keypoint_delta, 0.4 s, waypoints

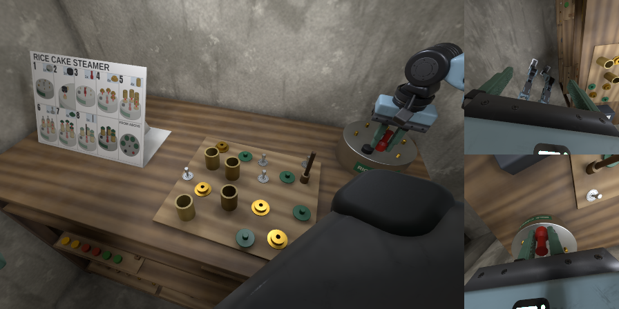R 388 393 430, 0 100 0, -90 0 44, 24. L -293 246 43, 0 100 0, 62 0 78, 110. Base. Head -36 45. Camera 537, 0 71 71, 100 0 0

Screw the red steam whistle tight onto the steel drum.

R568518511497501515507501486 L501500500501500500498500502 B500500500 E504499
